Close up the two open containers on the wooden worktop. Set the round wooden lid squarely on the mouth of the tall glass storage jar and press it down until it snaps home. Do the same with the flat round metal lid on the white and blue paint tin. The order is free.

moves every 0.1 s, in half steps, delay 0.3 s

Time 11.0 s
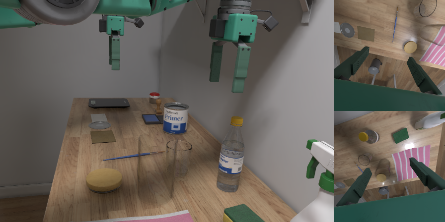C517 R533524400500600500526500403104e463484342 L459527466500600500526500403104e384495417

hold
B500505494
B498517479
B497533460
B497544447
B498548443
B498543448
B498532461
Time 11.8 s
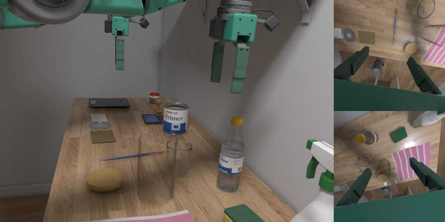C517 R533524398500600500514500401104e457484347 L467527471500600500514500401104e386495429

B499515481
hold
hold
hold
hold
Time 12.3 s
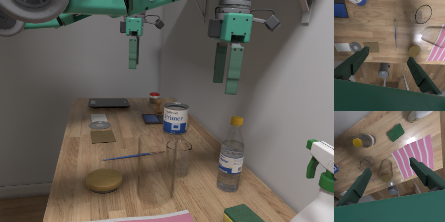C517 R532524396500600500505500400104e451484354 L474527475500600500505500400104e390495444

hold
L490514516500508500500
L477530533500516500500
L465548550500526500500
L458556560500532500500
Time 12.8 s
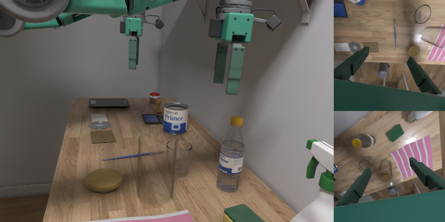C517 R532524395500600500505500400104e451484354 L473528476500600500503500400104e390495443

L450566569500536500500
Re500498500 L447568575500538500500e490528485
L445570579500538500500
L448568579502538499500
L448568579503540500500
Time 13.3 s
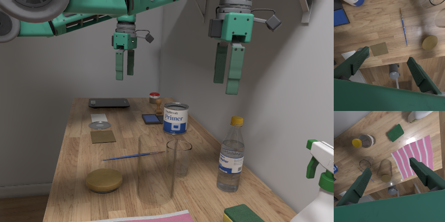C517 R532524396500600500505500400104e451484354 L462543492500600499475499403104e386500440

L446572580503540500500
L446570580501540502500
L445570582500540500500
L446570580502540499500
L446572578502538499500
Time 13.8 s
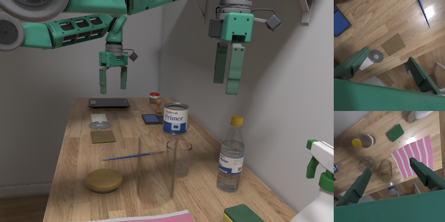C517 R532524396500600500505500400104e451484354 L448561512500600499443499418104e388505440

L448574576503540500500e520504532
L451572577503538500500e520502538
Re500496500 L456568567503536500500e516508540
L462562555501530502500
L472552542503524500500
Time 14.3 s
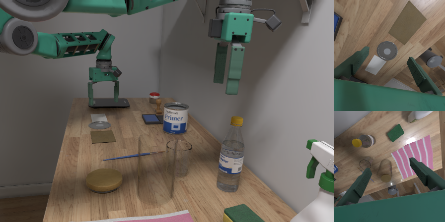C517 R532524396500600500505500400104e451483354 L435579532500600499418500442104e394507447

L482544529502516499500
L491534515
L497524505
L501514502
L500510497501500502500
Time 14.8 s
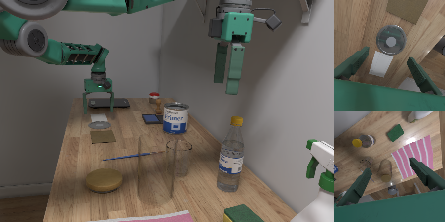C517 R532524396500600500505500400104e451483354 L428592541501600499409500458104e396510455

hold
hold
L501500502
hold
hold
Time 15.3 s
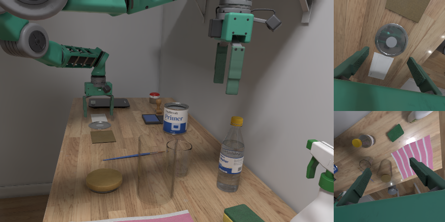C517 R532524396500600500505500400104e451483354 L428594541500600500409500458104e396510455

hold
L498512501
L500524503
L498532501
L501534502
L500530500
L500524500
L502518496
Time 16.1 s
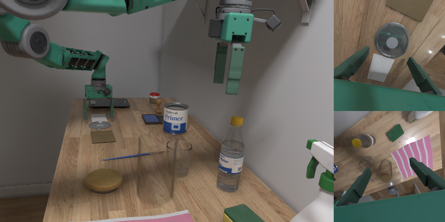C517 R532524396500600500505500400104e451483354 L428599542500600500409500458104e397511456

L504514492
L506506488
L506504482
L505504483
hold
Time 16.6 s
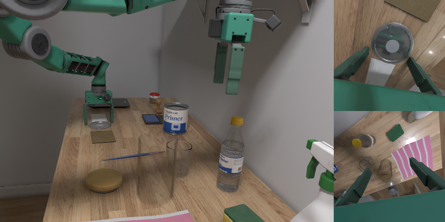C517 R532524396500600500505500400104e451483354 L429604541500600500409500458104e397512456

hold
L499504496500500500490
L499504496499500498488
hold
hold
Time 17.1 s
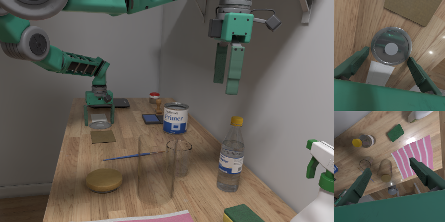C517 R532524396500600500505500400104e451483354 L429604540500600501409500458104e396512455

L500504497
hold
hold
L502502499500500500500
hold
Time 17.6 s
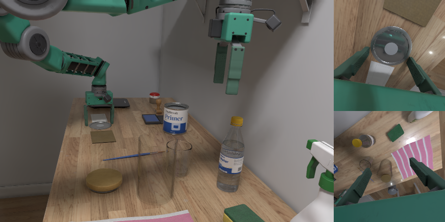C517 R532524396500600500505500400104e451483354 L429604539500600500409500458100e396512455

hold
L499502498500500500490
hold
hold
hold
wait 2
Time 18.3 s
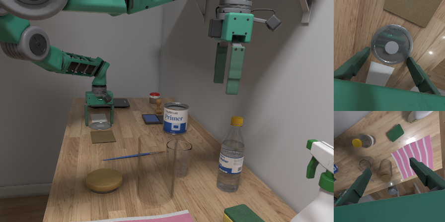C517 R532524396500600500505500400104e451483354 L429604539500600500409500458099e396512455

L500488500
L500474500
L502458503
L504456502
L504462502
L504476499
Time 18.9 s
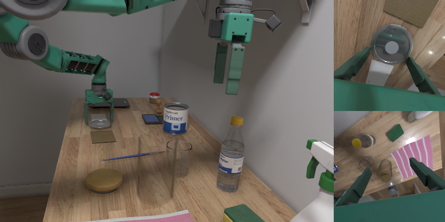C517 R532524396500600500505500400104e451483354 L429600539500600500409500458099e396512454

L504488499
L503494500
L501498502
hold
hold
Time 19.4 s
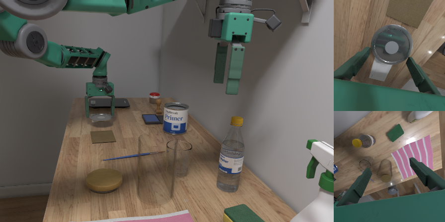C517 R532524396500600500505500400104e451483354 L430594539500600500409500458099e396511453

hold
L506480501
L517460499500496500500
L538448500500486500500
L559452494498474501500
L576452496500468500500
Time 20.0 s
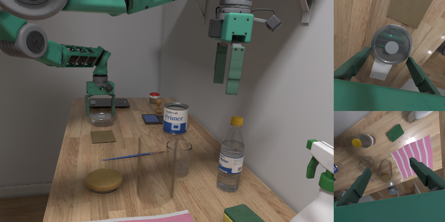C517 R532524396500600500505500400104e451483354 L432590539500600501410500457099e396510453

L588454495500464500500
L590456495499464498500
L593458496499464498500
L593460496500462500500e537482532
L595464494500462500500
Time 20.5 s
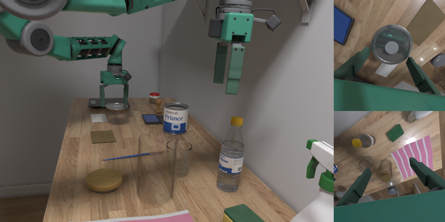C517 R532524396500600500505500400104e451483354 L453577538500600500427500432099e401508458

L596464496500464500500
L596466496499464498500
L596466496500464497500
L595470494502464499500
L598474495500462500500
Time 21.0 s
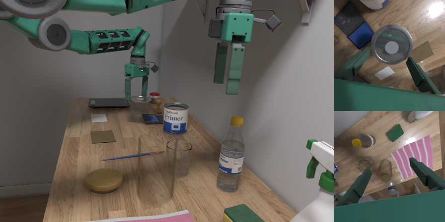C517 R532524396500600500505500400104e450483353 L475568537499600500450500413099e412504467

L596476496500464500500
L589480497500468497500
L578488495500472497500
L560500496500478500500
Re503508500 L544508498500486500500e523486510
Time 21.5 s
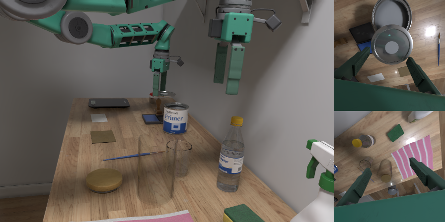C517 R532524396500600500505500400104e450483353 L499562536500600500480500402099e428498474

L523514500e517488505
L507518499e504496502
L501512502
L500508500
L500502500
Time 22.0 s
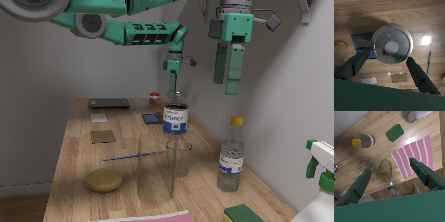C517 R532524396500600500505500400104e451484354 L509564535500600500491500400099e435494477

L500502500
hold
hold
hold
L499512498
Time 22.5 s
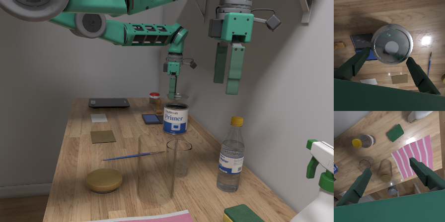C517 R532524396500600500505500400104e451484354 L509565535500600500491500400099e435494477

L500526497
L500536497
L502532499
L500528500
L499522498
L500516500
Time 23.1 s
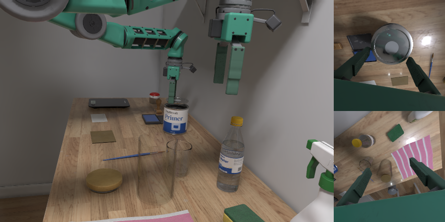C517 R532524396500600500505500400104e451484354 L509571535500600500491500400099e435495478

L500510500
hold
hold
L499508498
L496514498
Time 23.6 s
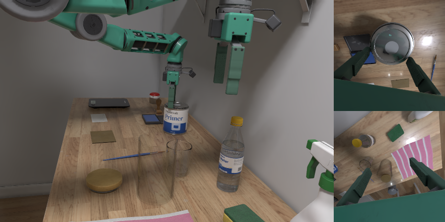C517 R532524396500600500505500400104e451484354 L509574535500600500491500400099e435496478

L495518497
L495520497
L493522495
L493522495
L495516497
L498510497
L499506498
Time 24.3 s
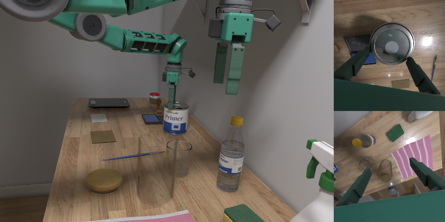C517 R532524396500600500505500400104e451484354 L509575535501600500491500400098e435497477

L499502498
L499502498
hold
hold
L500502500500500500510
L500500500
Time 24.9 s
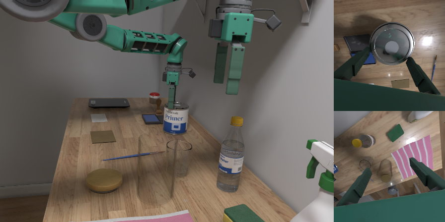C517 R532524396500600500505500400104e451484354 L509575535500600500491500400098e435497478

hold
hold
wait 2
L497500500
L490498500
L488498501
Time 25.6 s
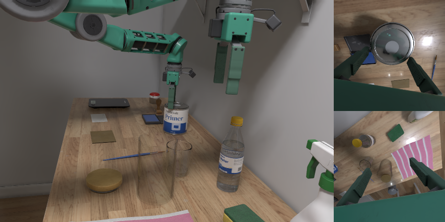C517 R532524396500600500505500400104e451484354 L509575535500600500491500400104e435496478

L491500502
hold
hold
hold
R482514506500494500500 L498484497
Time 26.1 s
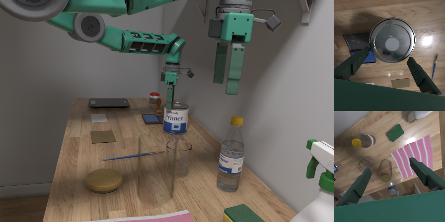C517 R532524396500600500505500400104e451484354 L507575535500600500491500400104e434497477

R461530512500488500500 L493464495
R436546519500480500500 L480452485
R423548525500476500500 L463452473
R407550530500472500500 L447458458
R399548533500472500500 L439468451
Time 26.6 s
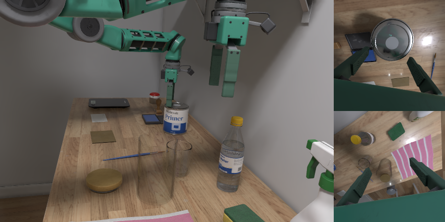C517 R527528397500600500510500401104e445489353 L506570534500600500491500400104e431498475

R395548534500470500500 L444478455
R395548534498470501500 L453486463
R398548535498470501500 L467492475
R398550535501470502500 L476496483
R399556533501470502500
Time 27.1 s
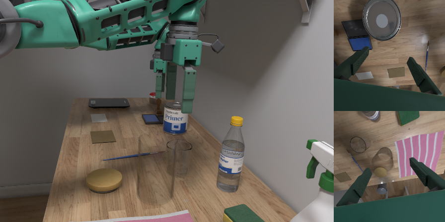C517 R503541405501600500535500406104e427501350 L493561524501600500491500400104e418503465

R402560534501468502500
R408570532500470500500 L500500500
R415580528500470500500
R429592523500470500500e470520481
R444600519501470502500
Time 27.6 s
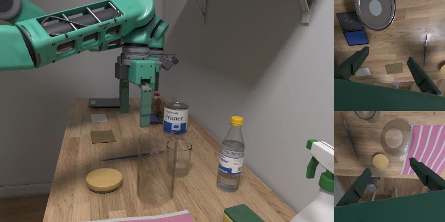C517 R475556414500600500561500421104e413509344 L490560521500600500491500400104e415504463

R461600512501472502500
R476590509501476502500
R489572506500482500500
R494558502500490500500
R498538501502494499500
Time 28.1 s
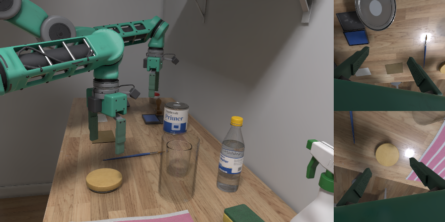C517 R462580419500600500579500438104e408514341 L489560521500600500491500400104e415504463

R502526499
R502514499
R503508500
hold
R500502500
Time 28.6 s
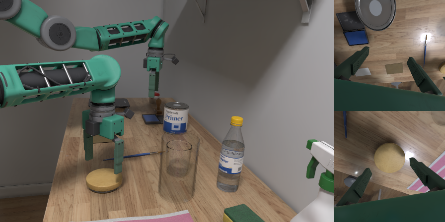C517 R461590419500600500582500443104e408516341 L489560521500600500491500400104e415504463

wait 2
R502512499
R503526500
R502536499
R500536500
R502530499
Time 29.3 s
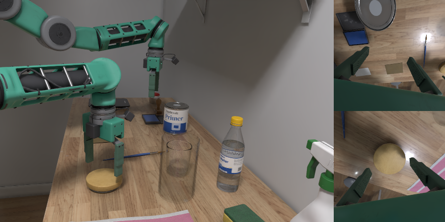C517 R461592419500600500582500443104e408516342 L489560521500600500491500400104e415504463

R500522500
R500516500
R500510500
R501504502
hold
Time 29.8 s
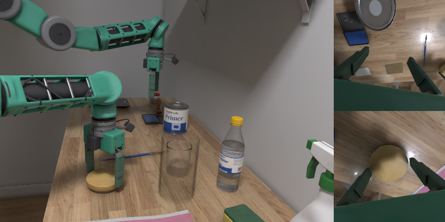C517 R461600419500600500582500443104e409517343 L489560521500600500491500400104e415504463

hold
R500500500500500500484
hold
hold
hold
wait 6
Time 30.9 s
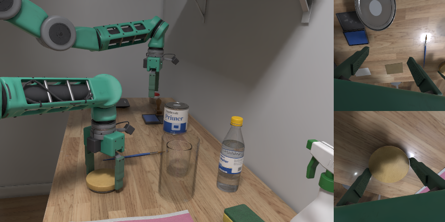C517 R462601419500600500582500443100e409517343 L489560521500600500491500400104e415504463

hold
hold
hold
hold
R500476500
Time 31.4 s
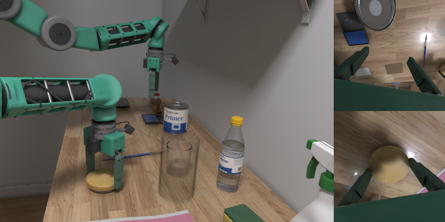C517 R462601419500600500582500443098e409517343 L489560521500600500491500400104e415504463

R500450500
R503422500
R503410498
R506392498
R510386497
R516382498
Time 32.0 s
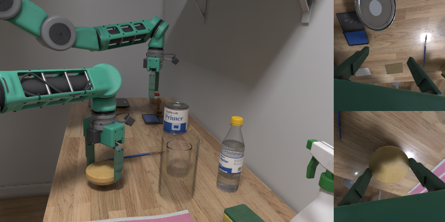C517 R462589419500600500582500443098e408516341 L489560521500600500491500400104e415504463

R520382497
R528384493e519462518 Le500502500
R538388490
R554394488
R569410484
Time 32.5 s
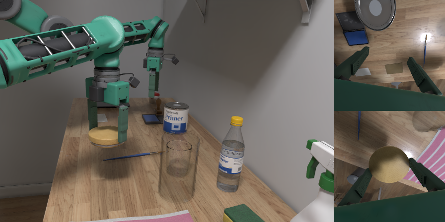C517 R466558418500600500582500443098e410510343 L489560521500600500491500400104e415504463

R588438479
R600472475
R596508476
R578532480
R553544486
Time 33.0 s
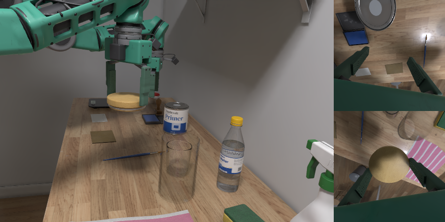C517 R482539414500600500582500443098e421500349 L489560521500600500491500400104e415504463

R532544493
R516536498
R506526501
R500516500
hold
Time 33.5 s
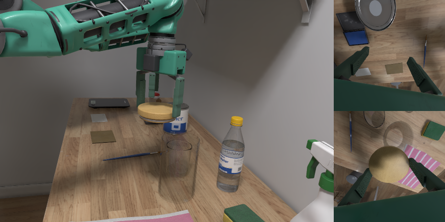C517 R498548410500600500582500443098e427502350 L489560521500600500491500400104e415504463

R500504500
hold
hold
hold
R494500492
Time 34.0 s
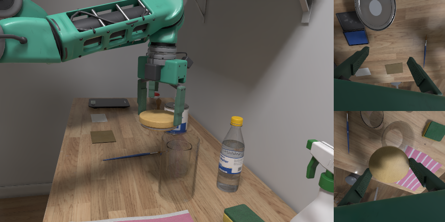C517 R498550410500600500582500443098e426503350 L489560521500600500491500400104e415504463

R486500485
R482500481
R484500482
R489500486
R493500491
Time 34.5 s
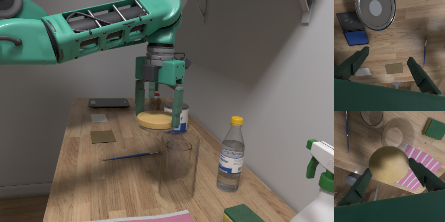C517 R496550408500600500582500443098e424504348 L489560521500600500491500400104e415504463

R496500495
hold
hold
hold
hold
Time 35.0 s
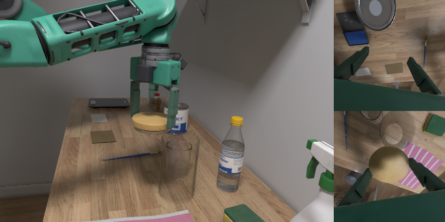C517 R494550405500600500582500443098e422505346 L489560521500600500491500400104e415504463

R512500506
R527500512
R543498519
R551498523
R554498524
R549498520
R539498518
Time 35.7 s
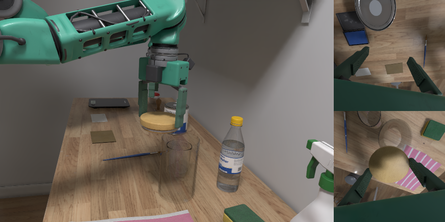C517 R501550409500600500582500443098e429502351 L489560521500600500491500400104e415504463

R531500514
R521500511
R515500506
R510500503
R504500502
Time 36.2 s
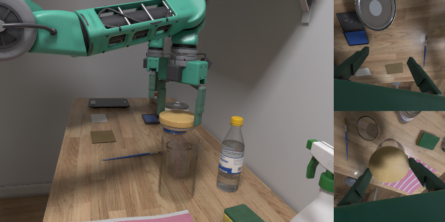C517 R511550413500600500582500443098e436497356 L489560521500600500491500400104e415504463

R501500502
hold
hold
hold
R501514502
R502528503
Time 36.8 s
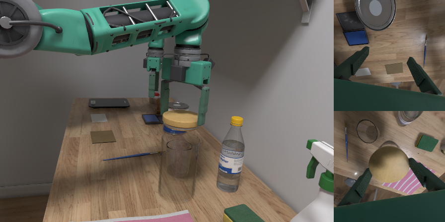C517 R512550414500600500582500443098e437497357 L489560521500600500491500400104e415504463

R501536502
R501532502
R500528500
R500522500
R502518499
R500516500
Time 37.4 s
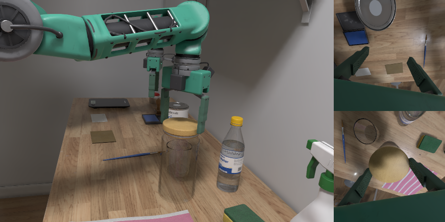C517 R512557414500600500582500443098e437499357 L489560521500600500491500400104e415504463

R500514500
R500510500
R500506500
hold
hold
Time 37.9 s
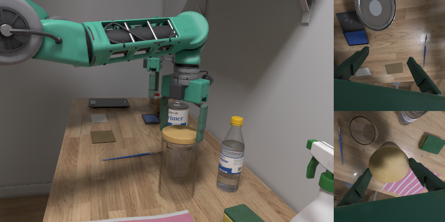C517 R512562414500600500582500443098e437500357 L489560521500600500491500400104e415504463

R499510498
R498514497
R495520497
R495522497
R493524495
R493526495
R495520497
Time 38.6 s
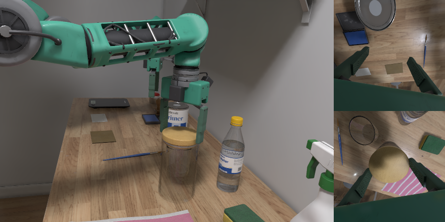C517 R512562414500600500582500443098e437500356 L489560521500600500491500400104e415504463

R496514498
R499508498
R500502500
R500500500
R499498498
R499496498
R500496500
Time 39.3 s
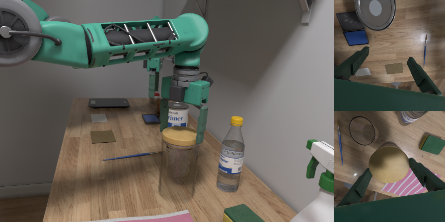C517 R512562414500600500582500443098e437500356 L489560521500600500491500400104e415504463

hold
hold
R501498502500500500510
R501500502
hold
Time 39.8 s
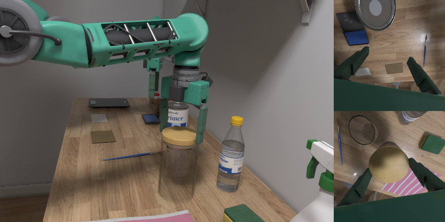C517 R512562414500600500582500443098e437500357 L489560521500600500491500400104e415504463

hold
hold
R499500498
R499482498
R498460497
R487442490
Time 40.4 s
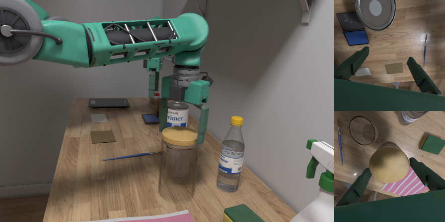C517 R512562414500600500582500443104e437500357 L489560521500600500491500400104e415504463

R471438479
R450444463
R436458451
R435472449
R445482459
